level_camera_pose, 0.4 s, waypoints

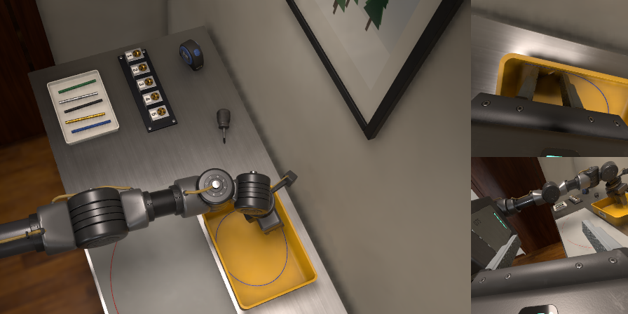R -26 1009 -52, -34 7 94, 93 17 32, 110. L 203 1235 486, 33 93 14, 40 0 -92, 39. Camera 1255, 9 88 46, 100 -10 0
R493752237466507594593517532110 L551809371533593514540500408039

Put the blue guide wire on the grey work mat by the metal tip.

L550807367528595514544500410039
